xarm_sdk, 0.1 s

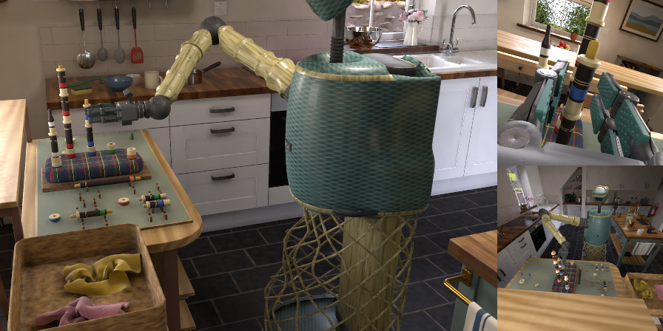R 827 -271 227, 99 11 -1, 11 -99 0, 39. Base. Camera 724 1599 741, -22 -91 -36, -97 23 1
arm.set_servo_cartesian([827.2, -271.1, 226.6, -153.8, -89.4, -19.7])
arm.set_gripper_position(293)
base.move(0.0, 0.0, 0.0)

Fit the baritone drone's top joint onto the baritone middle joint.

arm.set_servo_cartesian([804.2, -271.4, 233.3, -173.2, -87.4, -0.3])
arm.set_gripper_position(321)
